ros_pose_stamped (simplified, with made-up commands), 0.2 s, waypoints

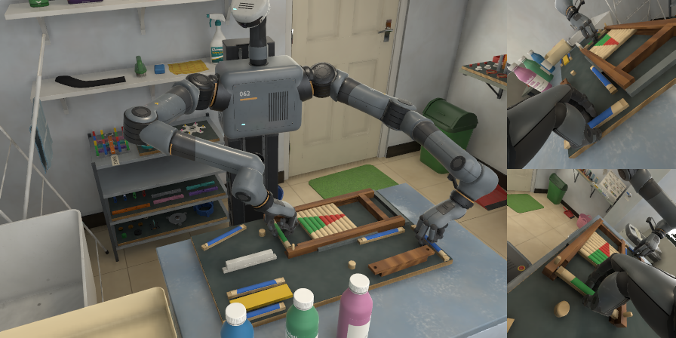R 498 -50 920, 3 0 -100, -14 99 -1, 12, tips 17 33 123, 25 61 124, 6 61 124, -14 43 56. L 633 360 914, 0 0 -100, -9 100 0, 22, tips 17 -28 124, 25 -67 124, 6 -66 124, -13 -40 66. Base. Camera 1466 -336 1748, -84 18 -52, 23 97 -2
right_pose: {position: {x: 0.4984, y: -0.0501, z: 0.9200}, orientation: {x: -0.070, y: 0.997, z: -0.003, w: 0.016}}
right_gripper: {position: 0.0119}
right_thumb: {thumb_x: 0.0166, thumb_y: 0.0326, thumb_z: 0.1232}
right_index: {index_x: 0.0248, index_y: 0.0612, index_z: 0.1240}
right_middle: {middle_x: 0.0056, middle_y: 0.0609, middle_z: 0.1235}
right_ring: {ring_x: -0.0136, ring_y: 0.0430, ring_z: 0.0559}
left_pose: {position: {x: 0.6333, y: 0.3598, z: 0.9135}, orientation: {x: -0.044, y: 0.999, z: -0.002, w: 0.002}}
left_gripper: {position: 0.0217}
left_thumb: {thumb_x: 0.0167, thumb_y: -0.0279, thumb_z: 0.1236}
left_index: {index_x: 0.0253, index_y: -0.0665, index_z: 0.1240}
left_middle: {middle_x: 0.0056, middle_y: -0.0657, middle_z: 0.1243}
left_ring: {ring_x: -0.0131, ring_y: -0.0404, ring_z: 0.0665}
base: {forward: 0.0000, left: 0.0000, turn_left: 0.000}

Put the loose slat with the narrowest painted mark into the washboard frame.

right_pose: {position: {x: 0.4984, y: -0.0499, z: 0.9187}, orientation: {x: -0.070, y: 0.997, z: -0.004, w: 0.014}}
right_gripper: {position: 0.0000}
right_thumb: {thumb_x: 0.0173, thumb_y: 0.0399, thumb_z: 0.1212}
right_index: {index_x: 0.0248, index_y: 0.0577, index_z: 0.1231}
right_middle: {middle_x: 0.0056, middle_y: 0.0576, middle_z: 0.1223}
right_ring: {ring_x: -0.0134, ring_y: 0.0426, ring_z: 0.0563}
left_pose: {position: {x: 0.6335, y: 0.3597, z: 0.9111}, orientation: {x: -0.044, y: 0.999, z: -0.002, w: 0.002}}
left_gripper: {position: 0.0216}
left_thumb: {thumb_x: 0.0163, thumb_y: -0.0280, thumb_z: 0.1236}
left_index: {index_x: 0.0253, index_y: -0.0655, index_z: 0.1250}
left_middle: {middle_x: 0.0056, middle_y: -0.0654, middle_z: 0.1242}
left_ring: {ring_x: -0.0132, ring_y: -0.0404, ring_z: 0.0666}
